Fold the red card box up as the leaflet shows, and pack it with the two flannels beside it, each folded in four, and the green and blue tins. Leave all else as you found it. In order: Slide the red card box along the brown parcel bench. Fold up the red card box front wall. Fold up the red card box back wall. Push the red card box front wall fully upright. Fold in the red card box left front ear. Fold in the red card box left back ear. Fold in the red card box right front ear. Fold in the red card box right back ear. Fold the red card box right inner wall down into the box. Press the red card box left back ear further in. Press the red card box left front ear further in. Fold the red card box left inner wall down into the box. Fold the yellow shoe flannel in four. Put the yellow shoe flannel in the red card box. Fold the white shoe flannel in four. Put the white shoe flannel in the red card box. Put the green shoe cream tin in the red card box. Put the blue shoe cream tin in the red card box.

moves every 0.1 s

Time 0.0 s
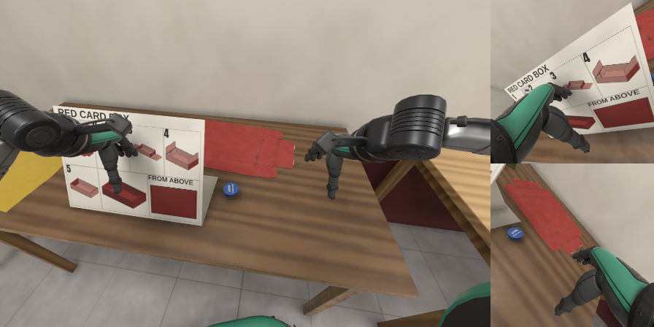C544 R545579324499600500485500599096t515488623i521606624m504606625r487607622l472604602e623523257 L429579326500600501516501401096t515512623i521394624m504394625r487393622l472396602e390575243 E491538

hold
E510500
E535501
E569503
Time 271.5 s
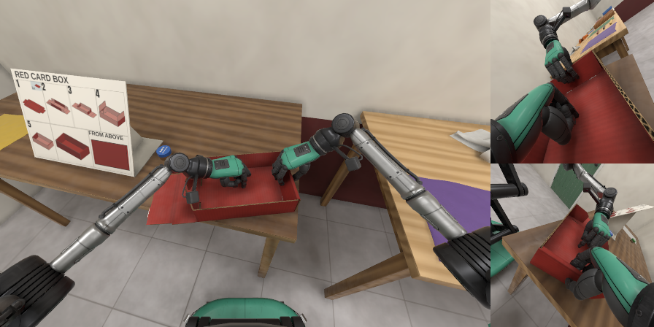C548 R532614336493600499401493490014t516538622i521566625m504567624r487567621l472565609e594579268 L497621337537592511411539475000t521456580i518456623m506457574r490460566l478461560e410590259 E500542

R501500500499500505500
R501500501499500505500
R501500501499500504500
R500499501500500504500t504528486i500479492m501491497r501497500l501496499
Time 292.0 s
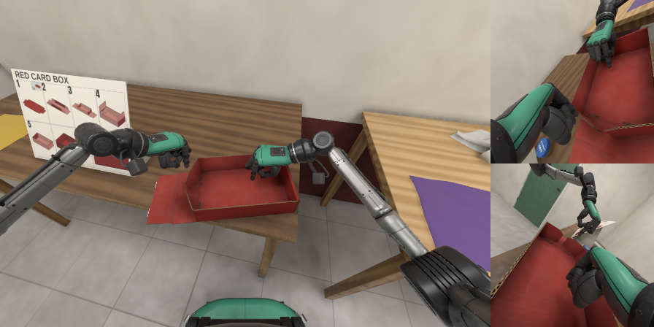C548 R505612337457590503410457506000t521544581i517548625m506544574r490540567l477538559e583590263 L454599340512598513434518427000t521456580i518452625m506457574r490460566l478461560e385572248 E500542

R496513499 L486503509498489502500
R497513499 L494507509498490502500
R498512499 L499514508499491501500
R499509500 L501515505500494501500
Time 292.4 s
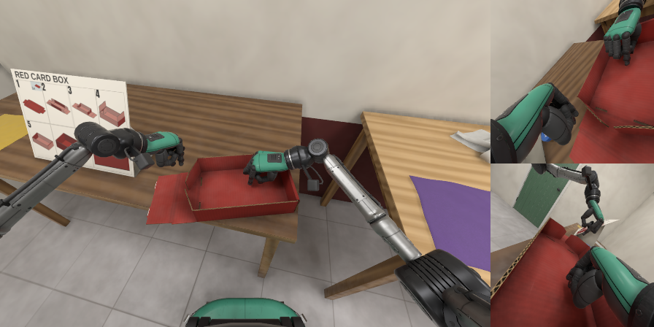C548 R504618337456590503410456506000t521544581i517548625m506544574r490540567l477538559e581591262 L449603344509599512445515417000t521456580i518452625m506457574r490460566l478461560e387573249 E500542

L501508502500497500500
hold
R500499499
hold
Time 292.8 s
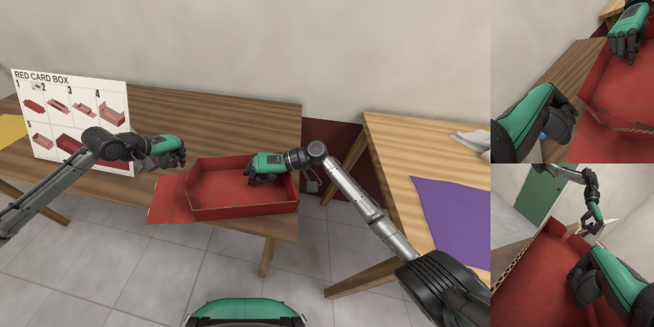C548 R503619337456590503410456506000t521544581i517548625m506544574r490540567l477538559e581591262 L450605344508599512448515416000t521456580i518452625m506457574r490460566l478461560e387574249 E500542

R500501500
R500503500
R500504500
R500505500
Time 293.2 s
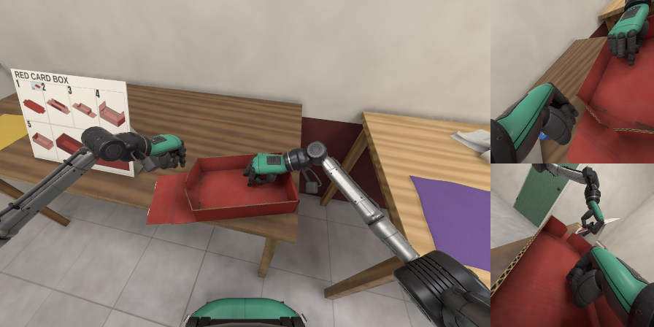C548 R504620337456590503410456506000t521544581i517548625m506544574r490540567l477538559e580592262 L450605344508599512448515416000t521456580i518452625m506457574r490460566l478461560e387574249 E500542

R500505500
R500505499
R500500500
hold
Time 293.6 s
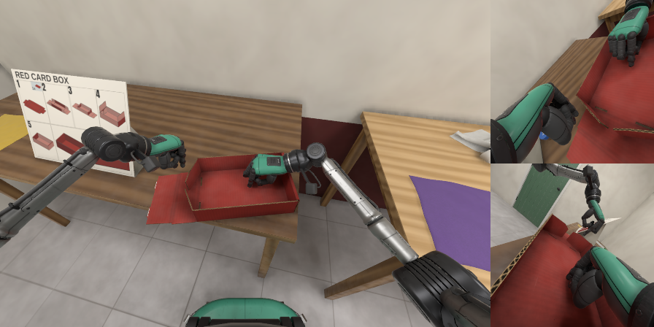C548 R504621337456590503410456506000t521544581i517548625m506544574r490540567l477538559e580592262 L450605344508599512448515416000t521456580i518452625m506457574r490460566l478461560e387574249 E500542

hold
hold
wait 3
R500502500
R500505500
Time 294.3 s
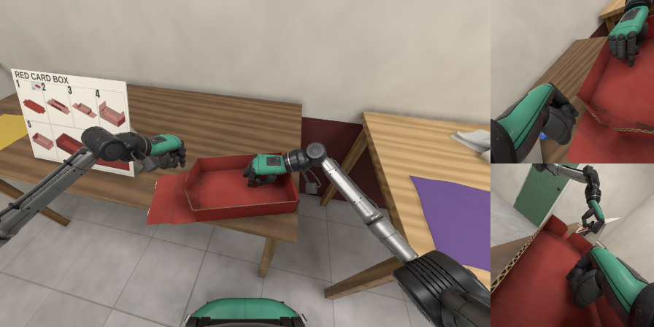C548 R503621337456590503410456506000t521544581i517548625m506544574r490540567l477538559e580592262 L450605344508599512448515416000t521456580i518452625m506457574r490460566l478461560e387574249 E500542

R500507500
R499508500
R499508500
hold
hold
R499509500
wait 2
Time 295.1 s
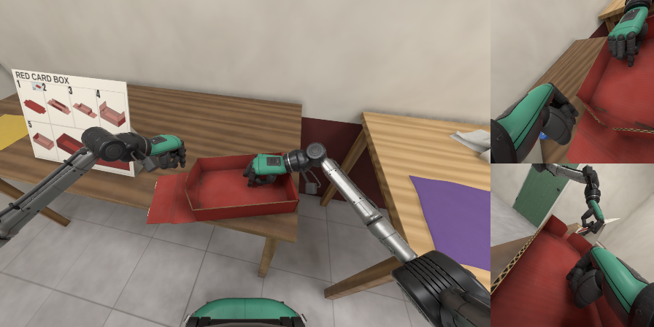C548 R503621338455589503411455506000t521544581i517548625m506544574r490540567l477538559e580592262 L450605344508599512448515416000t521456580i518452625m506457574r490460566l478461560e387574249 E500542

L499508499
L498514496
R499508500 L501513493
L507507491
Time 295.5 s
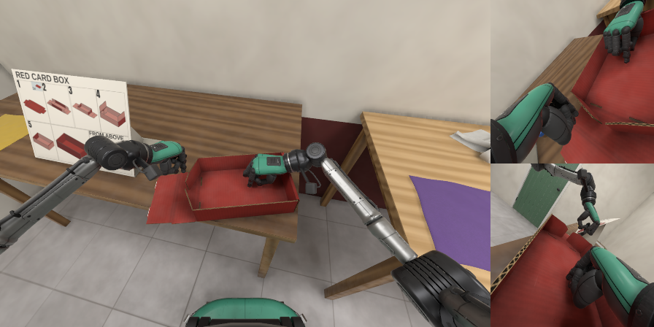C548 R503621338455589503411455506000t521544581i517548625m506544574r490540567l477538559e580592262 L450609342508599512448515416000t521456580i518452625m506457574r490460566l478461560e387575247 E500542

L515503492
L522501494
L525500497
L525500500
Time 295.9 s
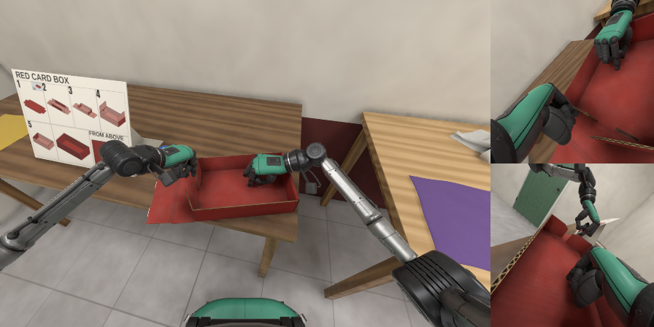C548 R503621338456590503411455506000t521544581i517548625m506544574r490540567l477538559e580592262 L458610339508599512448515416000t521456580i518452625m506457574r490460566l478461560e390578247 E500542

L523501503
L521501505
L518501507i499500500
L514501508
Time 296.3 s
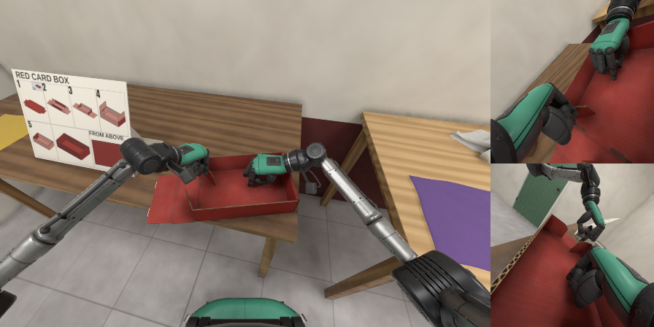C548 R503621338456590503411455506000t521544581i517548624m506544574r490540567l477538559e580592262 L468610341508599512448515416000t521456580i517453624m506457574r490460566l478461560e396583252 E500542

L508501506
hold
hold
hold
Li499499500
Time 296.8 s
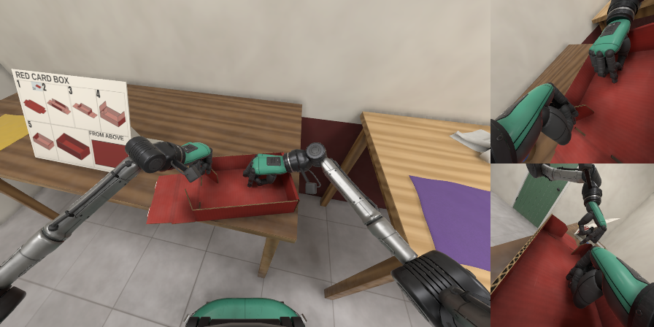C548 R503621338456590503411455506000t521544581i517548625m506544574r490540567l477538559e580592262 L469610342508599512448515416000t521456580i517453624m506457574r490460566l478461560e398583254 E500542

hold
L499501502
Li499497501
hold
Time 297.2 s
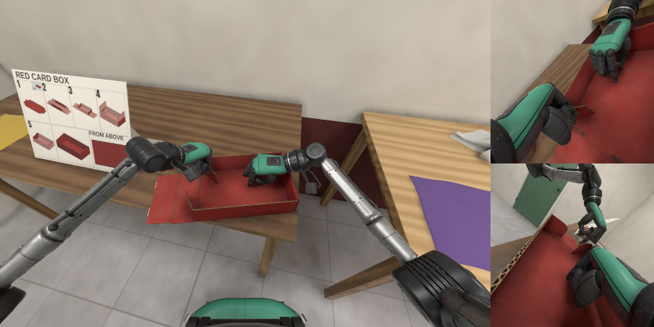C548 R503621338456590503411455506000t521544581i517548625m506544574r490540567l477538559e580592262 L469610342509599512448515416000t521456580i517453624m506457574r490460566l478461560e398583254 E500542

L500501501
Li499498501
hold
L501501503
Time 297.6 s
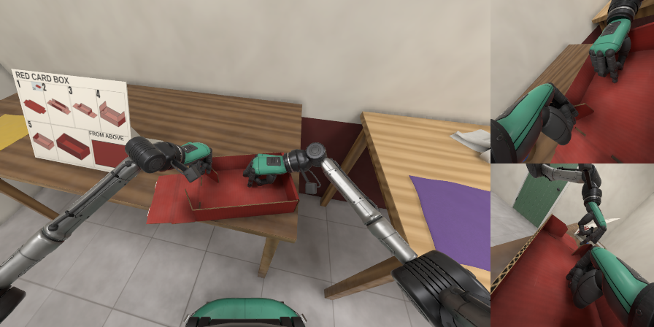C548 R503621338456590503411455506000t521544581i517548625m506544574r490540567l477538559e580592262 L469610342509599512448515416000t521456580i517452625m506457574r490460566l478461560e398583254 E500542

L503501504i499500500
L504501505
L504501505
L503501506i500499500
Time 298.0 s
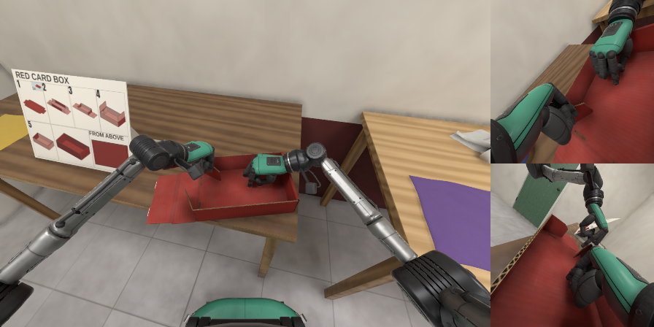C548 R503621338456590503411455506000t521544581i517548625m506544574r490540567l477538559e580592262 L471610344509599512448515416000t521456580i517452625m506457574r490460566l478461560e399584255 E500542

L503501506
Ri500501500 L503500506
L503500506i499497501
L503501506
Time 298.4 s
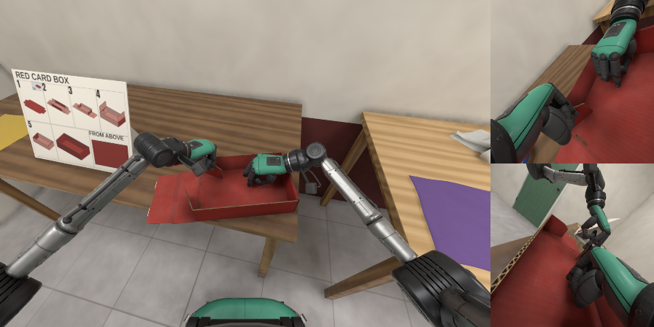C548 R503621338456590503411455506000t521544581i517548624m506544574r490540567l477538559e580592262 L472610346509599512448515416000t521456580i517453624m506457574r490460566l478461560e401584257 E500542

Ri500502501 L503501506i499496501
Ri499503501 L502501506
Ri500502501 L502500506
Ri500499500 L502500507i499496501
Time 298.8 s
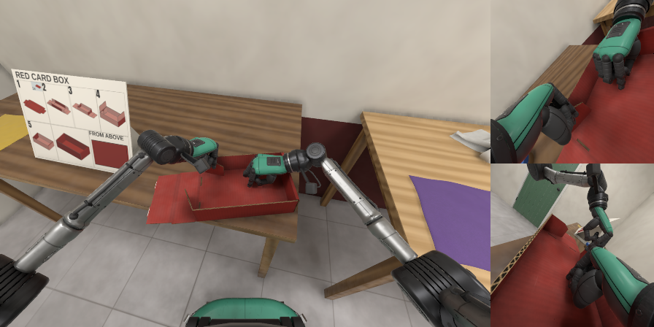C548 R503621338456590503411455506000t521544581i517548625m506544574r490540567l477538559e580592262 L473610348509599512448515416000t521456580i517453624m506457574r490460566l478461560e403585259 E500542

L502501507
L501501505
L500501504i499495502
hold
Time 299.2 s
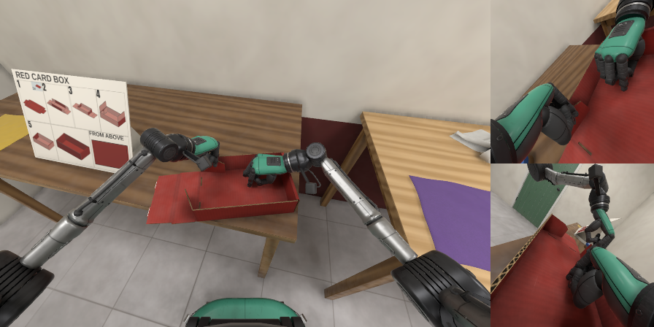C548 R503621338456590503411455506000t521544581i517548625m506544574r490540567l477538559e580592262 L473610350508599512448515416000t521456580i517451625m506457574r490460566l478461560e404585260 E500542

hold
L500500501
Li499498500
L499500497
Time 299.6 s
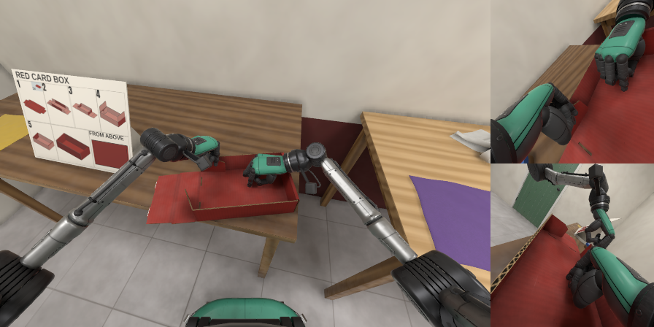C548 R503621338456590503411455506000t521544581i517548625m506544574r490540567l477538559e580592262 L473610350509599512448515416000t521456580i517450625m506457574r490460566l478461560e404585260 E500542

L496499490i499499500
L493499486
L491500485i500501500
L488500485
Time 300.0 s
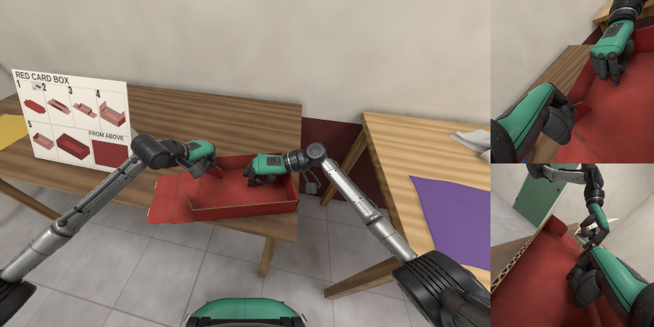C548 R503621338455590503411455506000t521544581i517548625m506544574r490540567l477538559e580592262 L471610344508599512448515416000t521456580i517449625m506457574r490460566l478461560e400584256 E500542

L484500486i500502500
L479500488
L475500492
L475500495499501500500i500502499
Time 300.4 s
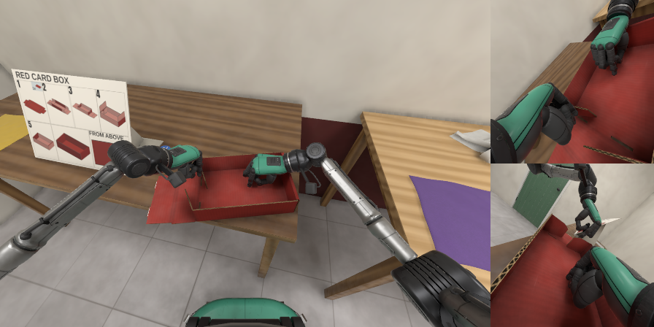C548 R503621338455589503411455506000t521544581i517548625m506544574r490540567l477538559e580592262 L461609338508599513448515416000t521456580i517451625m506457574r490460566l478461560e392580249 E500542

L477500497500503500500
L481500497500505500500i500501500
L484501495499508500500
L487501493499510500500i500501500
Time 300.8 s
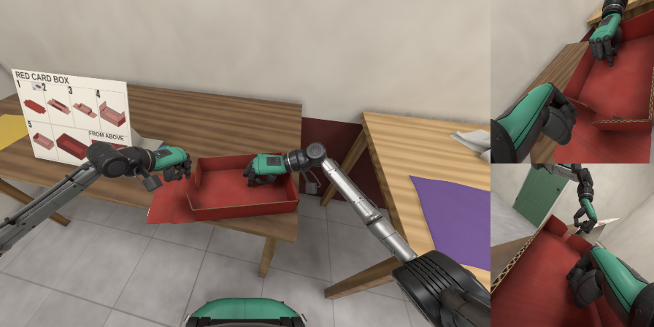C548 R503621338455589503411455506000t521544581i517548625m506544574r490540567l477538559e580592262 L453609336509599511440515422000t521456580i517452625m506457574r490460566l478461560e386574245 E500542

L489501492500510500500i500501500
L492500491500510500500
L495500490500510500500
Ri499500499 L497501490500510499500i500499500
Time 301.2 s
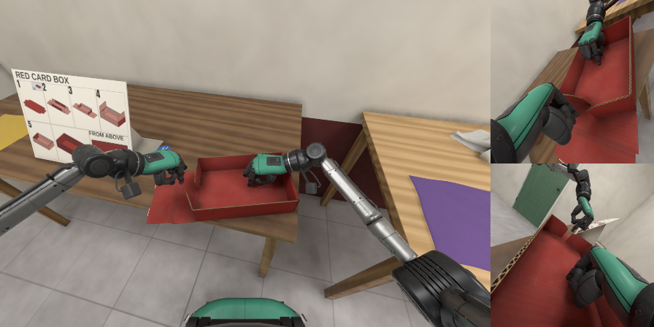C548 R503621338455589503411455506000t521544581i517548625m506544574r490540567l477538559e580592262 L450609331511599510429515432000t521456580i517453624m506457574r490460566l478461560e381568242 E500542

L499501490499510499500
Ri500498499 L500500489499510500500
L501500488500509500500
Ri500497499 L501501488500509500500
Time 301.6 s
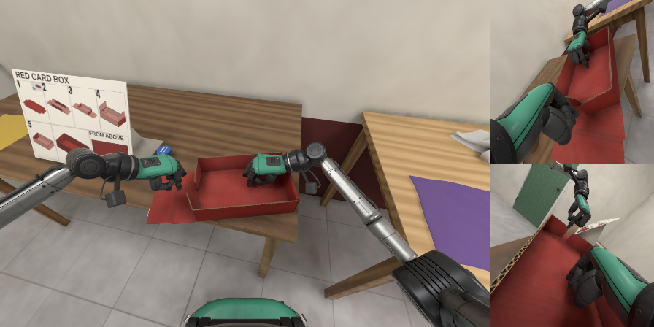C548 R503621338455589503411455506000t521544581i517548624m506544574r490540567l477538559e580592262 L451609326512599509420515443000t521456580i518454624m506457574r490460566l478461560e379565240 E500542

Ri500496499 L501501488499509500500
Ri501495498 L501500488499508500500i500498501
Ri501494498 L502500488500507500500
Ri501494497 L502500489500506500500
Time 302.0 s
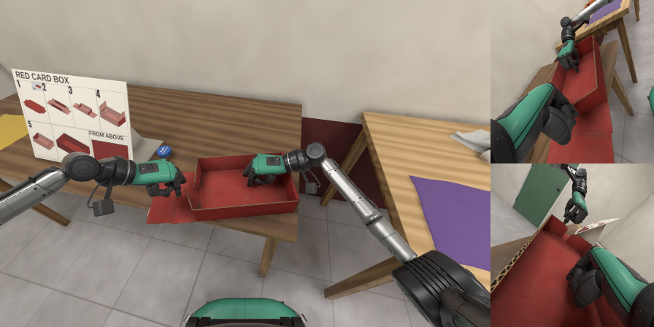C548 R503621338455589503411455506000t521544581i517547624m506544574r490540567l477538559e580592262 L451609320513599507413515452000t521456580i518453624m506457574r490460566l478461560e378562238 E500542

Ri501492497 L502501489499506500500
Ri501493497 L501501492499504500500
Ri501492497
Ri501495497
Ri501494497
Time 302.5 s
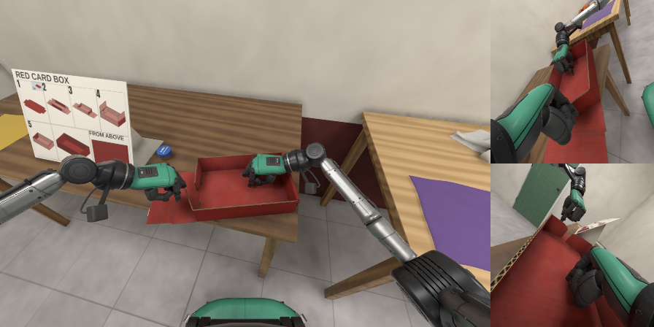C548 R503621338455589503411455506000t521544580i518545624m506544574r490540567l477538559e580592262 L452609317513599506411515456000t521456580i518452624m506457574r490460566l478461560e377561237 E500542

Ri501495498
R501509500i501494497 L503501502
L508501505
Ri501495498 L512501507
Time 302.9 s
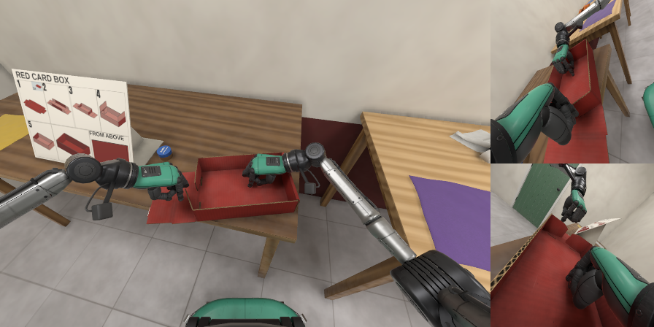C548 R503621338455589503411455506000t521543580i518545623m506544574r490540567l477538559e580592263 L454610318513599506411515456000t521456580i518452624m506457574r490460566l478461560e378563238 E500542

L515501508500501500500
R502509499 L517501508
Ri500496498 L518500508
Ri500496499 L520500506
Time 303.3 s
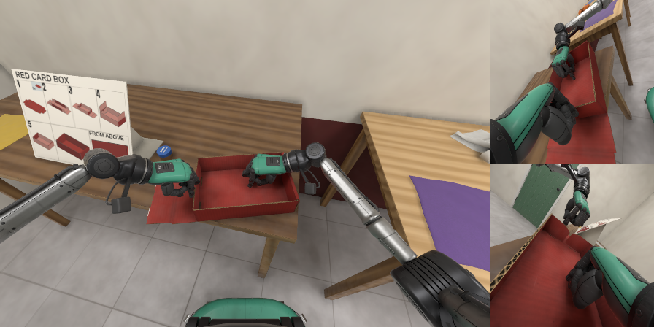C548 R503621338455589503411455506000t521543580i518545624m506544574r490540567l477538559e580592262 L461610321514599506411515457000t521456580i518453624m506457574r490460566l478461560e382569243 E500542

Ri500497499 L521501503i499499500
Ri500499499 L522501501
Ri500499499 L522501499
Ri500499500 L520501496
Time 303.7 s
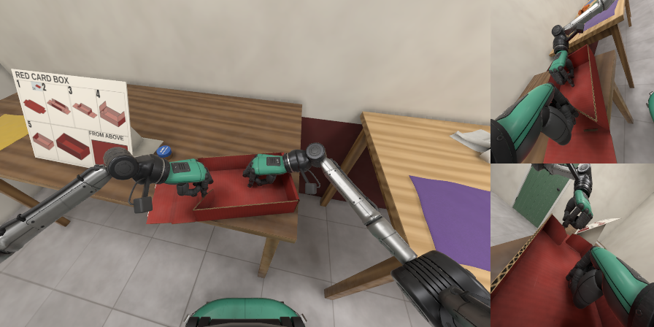C548 R503621338455589503411455506000t521544580i517546624m506544574r490540567l477538559e580592262 L470610321513599506411515457000t521456580i518454624m506457574r490460566l478461560e387574247 E500542

Ri500498499 L518501492
L516500490i499497501
Ri499500500 L514500489
L511501488i499496501
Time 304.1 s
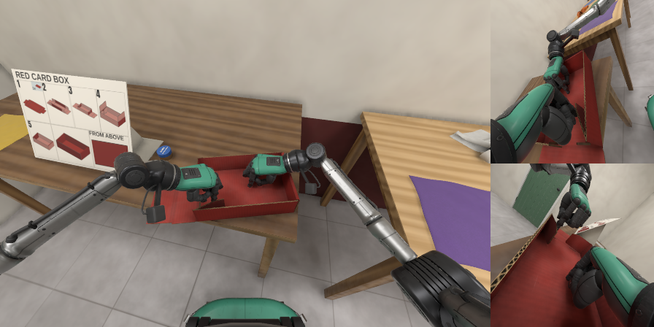C548 R503621338455589503411455506000t521544581i517546624m506544574r490540567l477538559e580592262 L476610317514599506411515457000t521456580i517453624m506457574r490460566l478461560e389577247 E500542

L508501489
L504501493
Ri500499500 L501500497i499496501
hold
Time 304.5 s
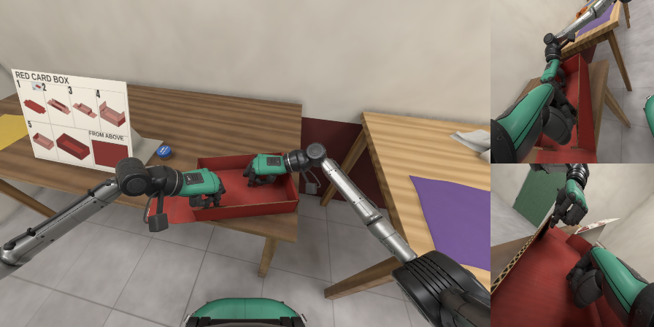C548 R503621338455589503411455506000t521544581i517548625m506544574r490540567l477538559e580592262 L478610313514599506411515457000t521456580i517453624m506457574r490460566l478461560e388577246 E500542

Li499495501
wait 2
R499509500 L496500508i499495501
L491500515
L487500518
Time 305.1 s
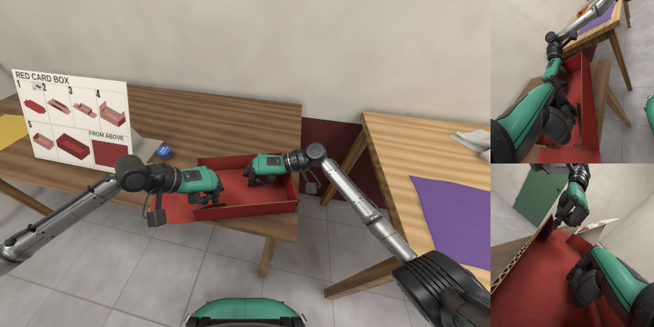C548 R503621338455589503411455506000t521544581i517548624m506544574r490540567l477538559e580592262 L477610316514599506411515457000t521456580i517452625m506457574r490460566l478461560e388577247 E500542

L483499517i499495501
L479499514i499498501
R500508500 L476499511i500499500
L472500506i500501500
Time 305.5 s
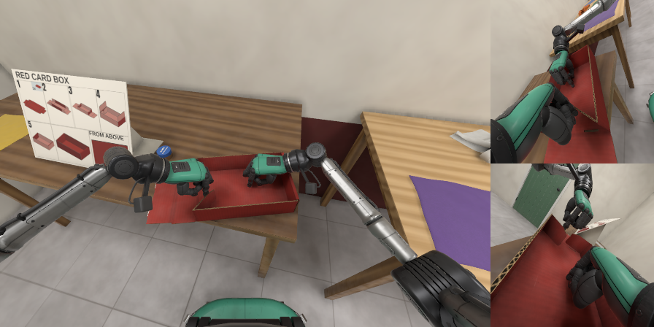C548 R503621338455589503411455506000t521544581i517548625m506544574r490540567l477538559e580592262 L468610322514599506411515457000t521456580i517451625m506457574r490460566l478461560e386574247 E500542

L470499501
L470497497501500498500i500502500
L469495493502499497500i500501500
L469494489502499496500
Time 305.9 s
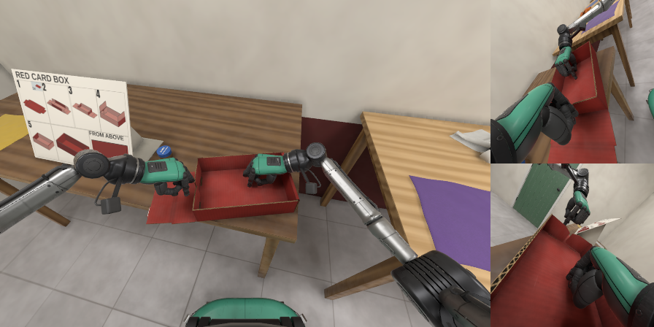C548 R503621338455589503411455506000t521544581i517548625m506544574r490540567l477538559e580592262 L455608320516598508412518457000t521456580i517453624m506457574r490460566l478461560e379565239 E500542

L469493486501500496500
L474496487501500496500e484455484
L480500490501500496500e490466487
L484503491501500497500e497491482
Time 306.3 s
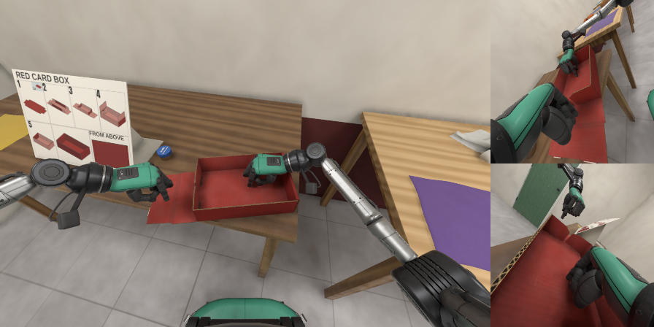C548 R503621338455589503411455506000t521544581i517548625m506544574r490540567l477538559e580592262 L445606315522597510413524457000t521456580i517452625m506457574r490460566l478461560e372548231 E500542

R499509500 L481504488501500496500e505519470
L475506484502500495500e512533459
L470507483502500495500e516532460
R500508500 L470508484502500495500e516524466
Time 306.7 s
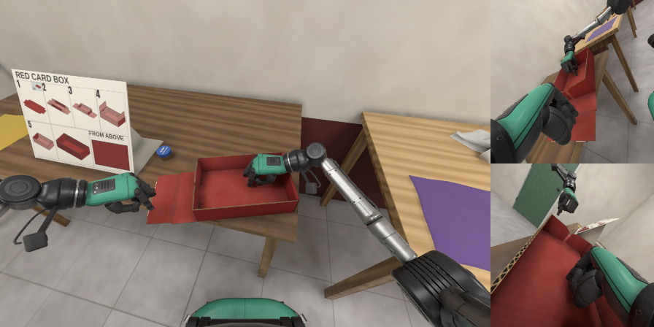C548 R503621338455589503411455506000t521544581i517548625m506544574r490540567l477538559e580592262 L435608309529595514415532458000t521456580i517452625m506457574r490460566l478461560e376559216 E500542

L472509486502500495500
L473510488501500496500
R499509500 L474511490501500496500
L475511492502500496500
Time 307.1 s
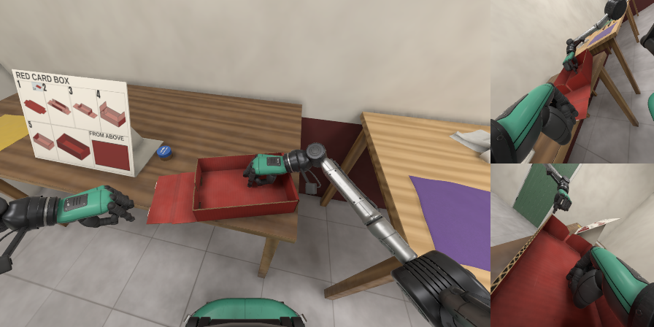C548 R503621338455589503411455506000t521544581i517548625m506544574r490540567l477538559e580592262 L423612303535592517417539459000t521456580i517452625m506457574r490460566l478461560e382565206 E500542

L477511494501500496500
L479511495501501497500e503504498
L480512496501501497500e502504500
L482511496501500497500e502504501
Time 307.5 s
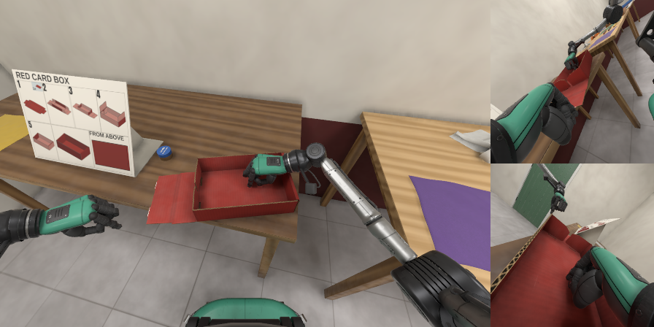C548 R503621338455589503411455506000t521544581i517548624m506544574r490540567l477538559e580592262 L413616300540590519419544461000t521456580i517452625m506457574r490460566l478461560e384568205 E500542

L487508498
Ri500500499 L494504500
L499501501500500500500
R500509500i500498499
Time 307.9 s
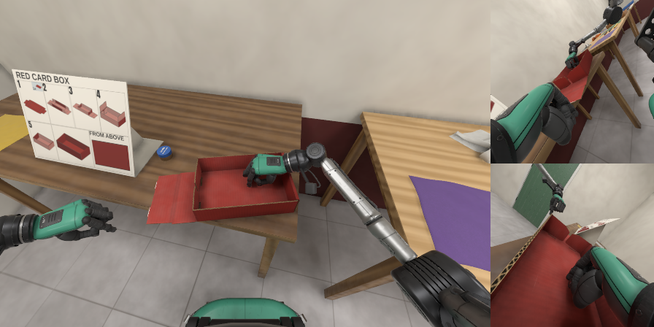C548 R503621338455589503411455506000t521544581i517548624m506544574r490540567l477538559e580592262 L410618300542589520420546461000t521456580i517452625m506457574r490460566l478461560e385569205 E500542

Ri500498500
Lt500500502i500497501
Ri501496498 Lt499502518i499483504m500499511r500501505l500501501
Ri500498499 Lt497519538i500463504m498488532r499499524l501503515
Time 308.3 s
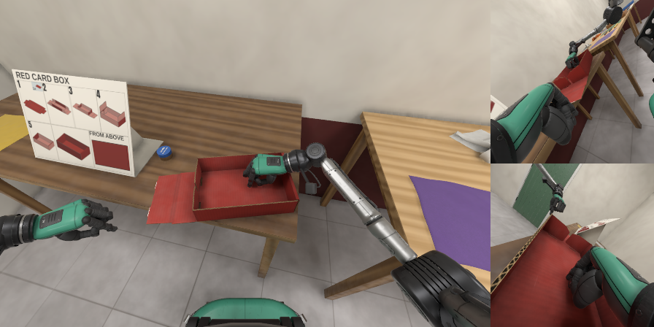C548 R503621338455589503411455506000t521544581i517548624m506544574r490540567l477538559e580592262 L410618300542589520420546461000t520456586i517446626m506457577r490460567l478461560e385569205 E500542

Ri500497498 Lt496542540i502454500m498458547r498473550l499490539
Ri500500499 Lt496551523i505461496m498446537r498446549l495456545
Lm500457515r498437526l494435524
Ri501495498 Lt499517498m500477501l496452504
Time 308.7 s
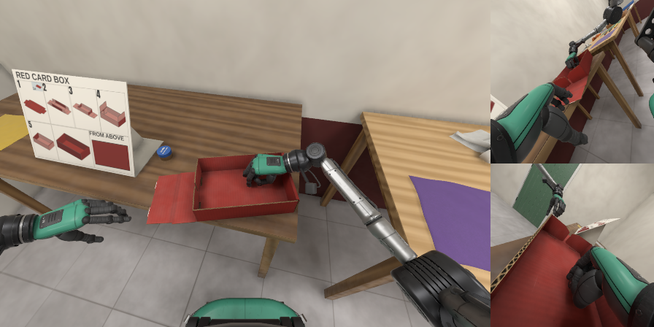C548 R503621338455589503411455506000t521544581i517549624m506544574r490540567l477538559e580592262 L410618300542589520420546461089t515505625i521398625m504406626r488411624l473421609e385569205 E500542

Ri501493498 Lt500507498m500488499r500482497l499475493
Ri501491497 Ll500492496
Ri500496499 Ll500496498
Ri501493497
